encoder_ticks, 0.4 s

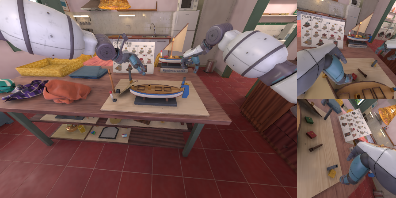R joints 118 39 -60 78 71 -70 -18, 966 -229 157, 24 -19 -95, 69 73 3, 44, tips 21 14 154, 22 102 155, 9 55 93. L joints -16 138 47 102 91 -18 84, 863 82 178, 6 -67 -74, -100 -9 0, 31, tips 22 -22 153, 22 -93 154, 8 -54 93. Torso joints 268. Base. Camera 267 6 411, 79 6 -61, 7 -100 0
3389,2496,1363,2939,2854,1246,1843,44,21,14,154,22,102,155,9,55,93,1866,3619,2583,3209,3082,1838,3005,31,22,-22,153,22,-93,154,8,-54,93,268,0,0,2048

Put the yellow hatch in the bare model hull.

3337,2506,1350,2940,2836,1307,1838,44,21,14,154,22,102,155,9,55,93,1866,3619,2582,3209,3081,1839,3006,31,22,-23,153,22,-93,154,8,-54,93,269,0,0,2048
